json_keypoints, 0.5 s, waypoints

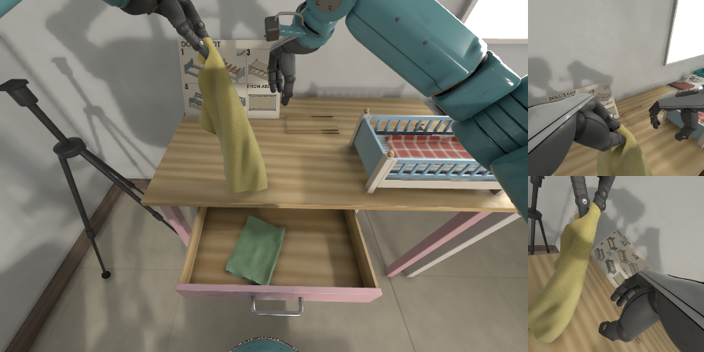R 606 -36 1090, 0 5 -100, 95 30 1, 41, tips 15 19 125, 21 75 125, 4 75 125. L 609 108 1174, -8 -57 -82, -99 14 0, 0, tips 12 -42 124, 22 -46 124, 3 -50 127. Base. Head 0 49. Camera 165 0 1313, 66 0 -75, 0 -100 0
{"right": {"points": [606.1, -42.7, 1210.3, 576.7, -45.6, 1090.0, 634.7, -27.2, 1090.9], "thumb": [15.3, 19.0, 124.6], "index": [21.1, 74.8, 125.4], "middle": [4.4, 74.9, 124.9]}, "left": {"points": [618.8, 176.9, 1271.6, 599.2, 109.7, 1173.6, 619.0, 106.8, 1173.7], "thumb": [11.6, -42.1, 124.1], "index": [21.7, -46.4, 124.4], "middle": [3.4, -49.9, 126.8]}, "base": [0.0, 0.0, 0.000], "head": [-0.001, 0.849]}

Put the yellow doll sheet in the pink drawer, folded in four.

{"right": {"points": [595.5, -96.8, 1215.6, 565.9, -99.8, 1095.4, 623.7, -81.2, 1096.0], "thumb": [15.3, 19.1, 124.6], "index": [21.1, 75.3, 125.0], "middle": [4.4, 75.1, 124.8]}, "left": {"points": [618.9, 177.4, 1271.8, 599.5, 110.3, 1173.7, 619.3, 107.4, 1173.8], "thumb": [20.3, -77.6, 104.9], "index": [17.2, -23.8, 111.4], "middle": [5.2, -34.0, 118.2]}, "base": [0.3, 0.6, 0.000], "head": [-0.010, 0.846]}
